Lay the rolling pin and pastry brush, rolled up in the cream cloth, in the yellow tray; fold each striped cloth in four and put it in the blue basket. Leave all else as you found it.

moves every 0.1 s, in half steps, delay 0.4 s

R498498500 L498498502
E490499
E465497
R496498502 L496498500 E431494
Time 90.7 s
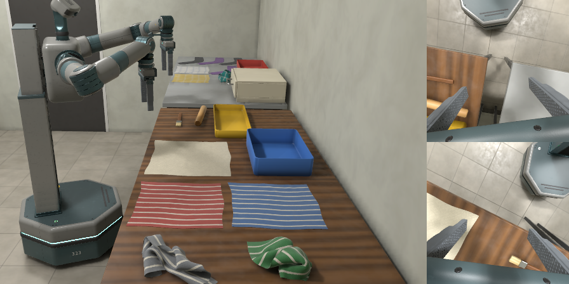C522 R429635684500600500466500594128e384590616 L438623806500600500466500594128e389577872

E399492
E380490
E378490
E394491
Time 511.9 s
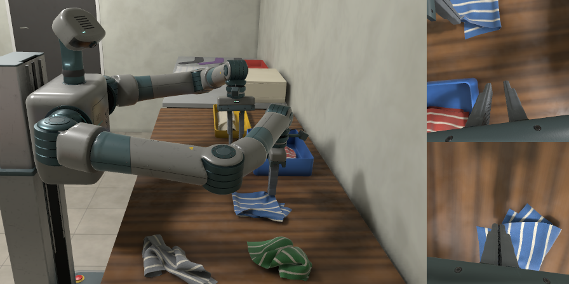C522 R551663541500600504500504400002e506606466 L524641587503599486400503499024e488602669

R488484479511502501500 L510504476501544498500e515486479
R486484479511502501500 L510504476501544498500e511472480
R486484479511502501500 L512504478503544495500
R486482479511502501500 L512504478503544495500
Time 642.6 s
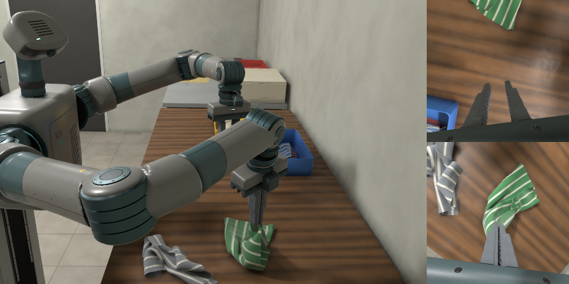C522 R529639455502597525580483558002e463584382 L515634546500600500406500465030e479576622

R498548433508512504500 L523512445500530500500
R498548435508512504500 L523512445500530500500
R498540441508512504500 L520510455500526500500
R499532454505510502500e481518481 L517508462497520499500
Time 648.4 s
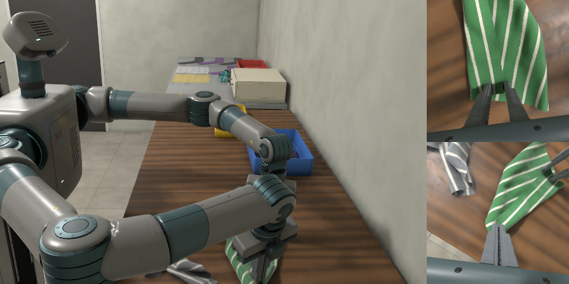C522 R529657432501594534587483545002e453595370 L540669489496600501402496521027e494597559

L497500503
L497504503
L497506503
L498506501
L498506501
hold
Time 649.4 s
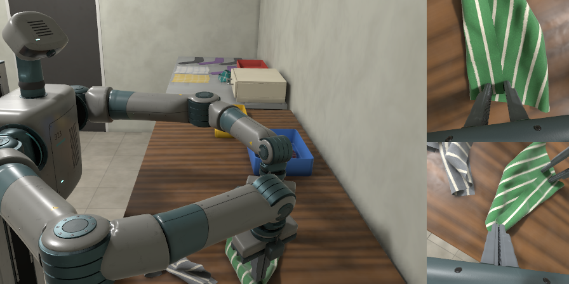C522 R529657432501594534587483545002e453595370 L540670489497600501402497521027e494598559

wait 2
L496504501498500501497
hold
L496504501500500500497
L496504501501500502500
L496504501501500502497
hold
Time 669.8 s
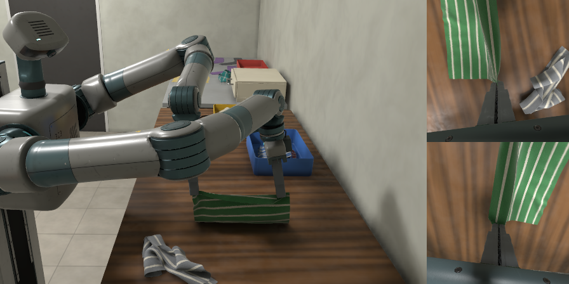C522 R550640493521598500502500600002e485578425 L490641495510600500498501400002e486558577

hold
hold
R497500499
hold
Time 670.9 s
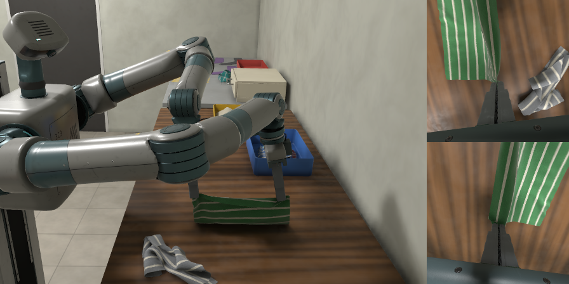C522 R550641493521598500502499600002e484578425 L490641494510600500498500400002e486558577

R504512528491502499500 L502512531490502501500
R507516538487502500500 L504516543489502500500e498518566
R508520542485502499500 L506520547487502500500
R508522542485502499500 L506522547487502498500
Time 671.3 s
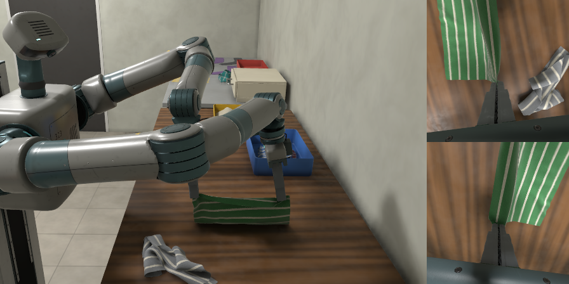C522 R550641493521598499502500600002e485578426 L490642495510600499498499400002e486558579

R507526538487504498500 L507526544487502498500
R506528536487504498500 L506530542487504500500
R506532536487504498500 L506532540487504500500
R506532536487502498500 L505532539487504500500
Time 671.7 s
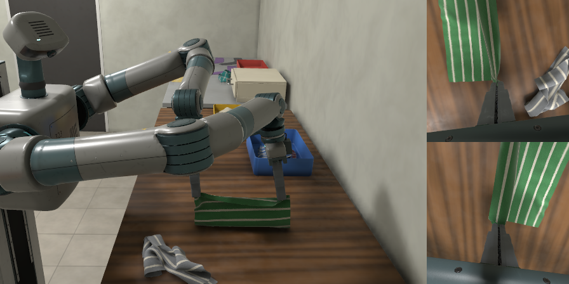C522 R552645500520598492504508600002e487579437 L492645502510599492497492400002e485562590

R508534535489502498500 L507532538487502500500
R507534533489502498500 L505532539487502500500
R507534533489504498500 L506532540487502500500
R506532534487504498500 L506534540487504498500
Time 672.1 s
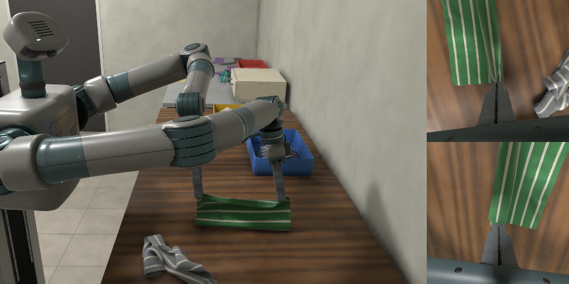C522 R553650506520597484506515599002e488581448 L493650509510598484494485401002e485568602

R506532536487504498500 L506532540487504498500
R506532534487502498500 L505532539487504500500
R506532534489502498500 L505532539487502500500e474538564
R506530534489502498500 L505532539489502500500e474538558
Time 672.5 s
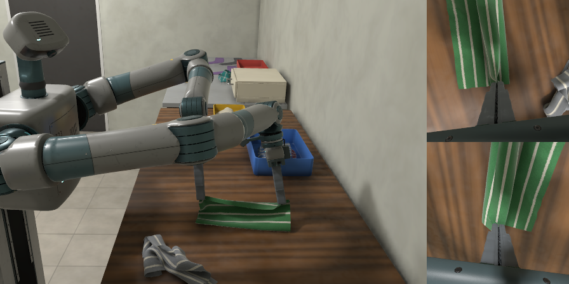C522 R555656512520595477508522597002e489585460 L495656515510597477493477403002e482575614

R506532534 L504534537491502499500e474534554
R505532532493502498500 L502534537493502498500
R503528527495500498500 L502532531494502500500
R500522519495500498500 L500524525
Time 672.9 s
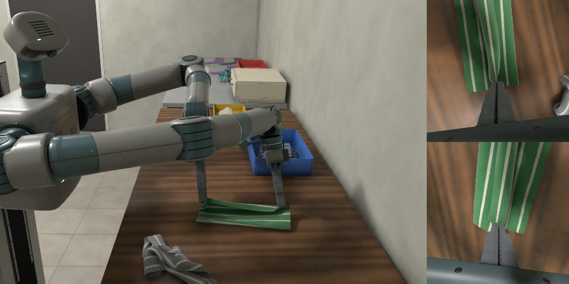C522 R556662518520593470509529595002e488589473 L496662522510595470491470405002e478581625

R500512511 L498516513
hold
hold
R497502499
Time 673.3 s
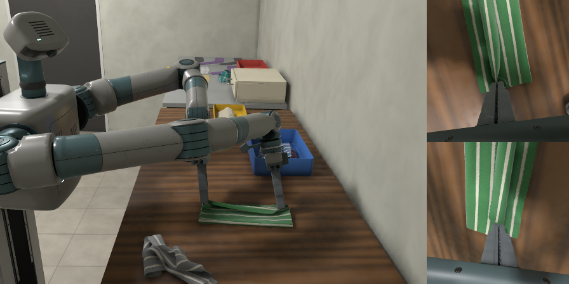C522 R557667523520592467510532594002e485594483 L497667528510593466490467406002e475587632

hold
hold
hold
hold
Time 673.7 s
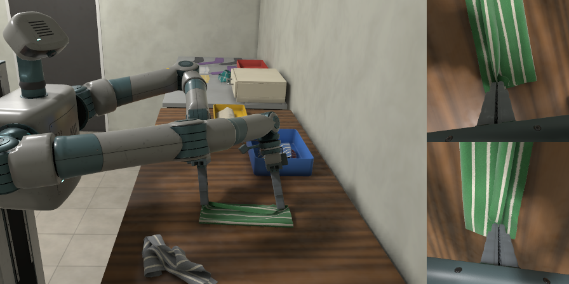C522 R557667523520592466510533594002e485595485 L497668529510593466490467406002e474588633

hold
R499498496
R499496496502502499500 L497496497
R499490490504508499500 L497488492502500499500
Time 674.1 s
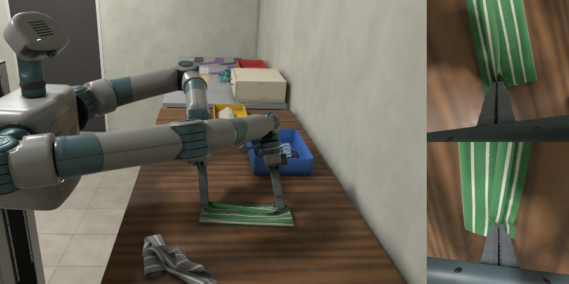C522 R557668524520592466510533594002e485595485 L497668529510593466490467406002e474588633

R499480485508516497500 L498478484504498501500
R498468477513524493500 L499466473507498502500
R496456472516532492500 L499456466509496501500
R496450465518536492500 L498450463511496500500
R496450465521540493500 L497448461511496500500
R497452467521542493500 L499452460511498500500
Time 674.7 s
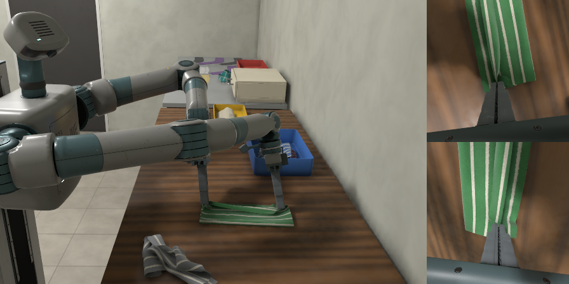C522 R557666523519592467515530594002e486594482 L497666528510594467490468406002e476585630

R497458467519542493500 L499458460511498500500
R497464467517544494500 L499464460509498501500
R497468467515544495500 L499470460509498501500e519466445
R498470469515544495500 L499472460509498501500
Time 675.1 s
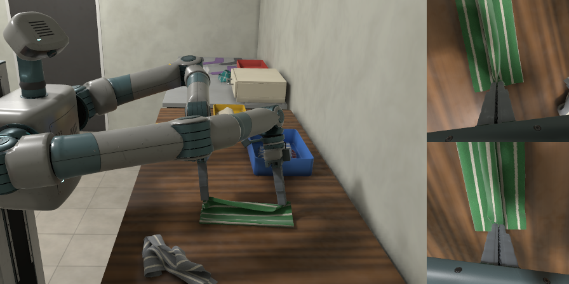C522 R557659518518595473535519592002e488588471 L497659522510596473493473404002e480578621

R496472472513544495500 L497472461508498499500
R498474469513544495500 L499472460508498499500
R498476471513544495500 L499472460
R498476471515544495500 L499474462506500500500
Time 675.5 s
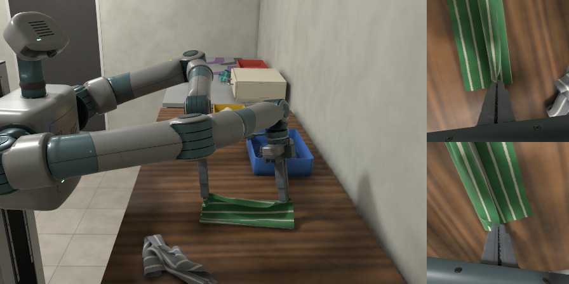C522 R557653513515596478557509581002e488585464 L497653515510597478494478403002e483572612

R498478475515544495500 L499478466506500500500
R499490490513544495500 L498490482502498499500
R498504507510544499500 L497504499
R498520526508544499500 L498520520494500500500
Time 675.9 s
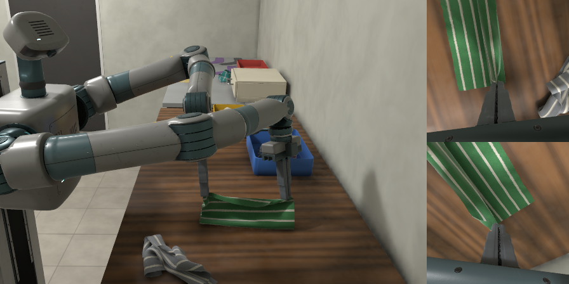C522 R557649508513598482576502565002e489583458 L497649509510598482494483402002e484568603

R499530539508546499500 L499530534489500500500
R499536545508546499500 L499536540487500500500
R499538545508544499500 L497538541487500500500
R498540543508538499500 L497540539487500500500
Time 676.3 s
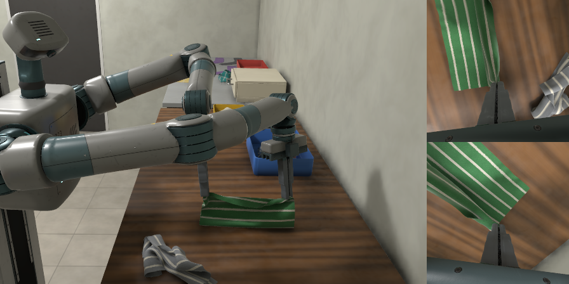C522 R557648507511599487590496544002e489583457 L497648506510598484495484401002e485567601

R497542541510532499500 L497542539487500500500
R499544539511528500500 L497544539487500500500e479548567
R499544539511524500500 L499546539487500500500e476546566
R499546539511518500500 L499546539487500500500
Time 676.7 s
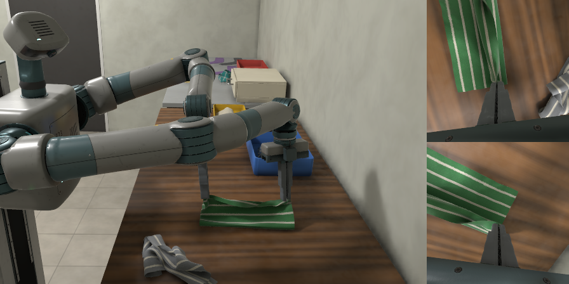C522 R557654514507599489598495519002e489588465 L497654513510597477495477403002e483574613

R498546537511514500500 L498544537489500500500
R498540530513508500500 L497538533
R496530525511504500500 L497528527496500499500
R496516514 L495516517
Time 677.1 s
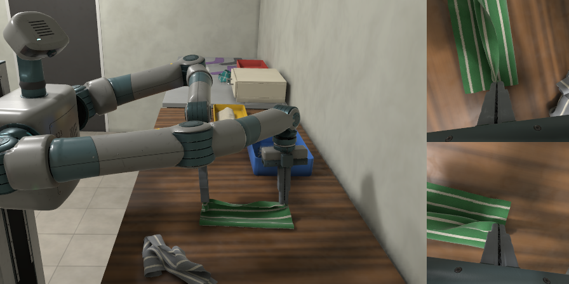C522 R558662521505600493600495503002e488594471 L497661519510595470495470405002e479582623

R496508506504500499500
L498500501
hold
hold
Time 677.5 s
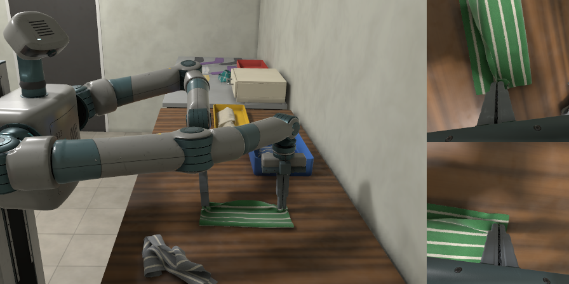C522 R558668526505600499600495498002e488598473 L497668525510593466495466406002e476587630

hold
hold
R497496497
R496496495 L498498494
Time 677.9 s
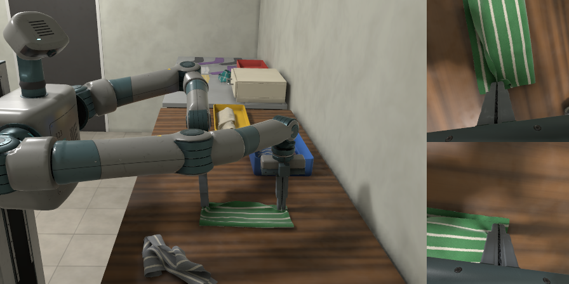C522 R558669527506600500600494498002e488598472 L497668526510593466495466406002e476588630

hold
hold
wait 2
R499496498500500500516 L499496503502500499516
R503494497 L498492507504500501500
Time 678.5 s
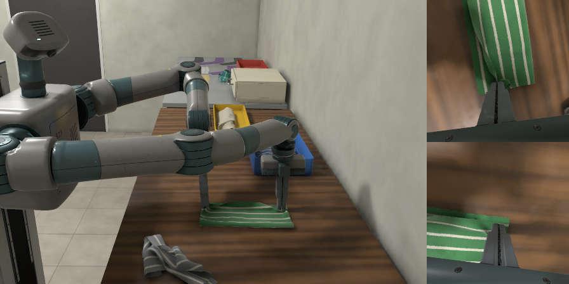C522 R558669527506600500600494498002e488598472 L497668525510593466495466406002e476588630

R509494497501500497500 L498490513508500499500
R514492497501500496500 L498490520511500500500
R518492498500500494500 L498492524513500500500
R518492498500500494500 L497494527513500500500
R518490498500500494500 L497492527513500500500
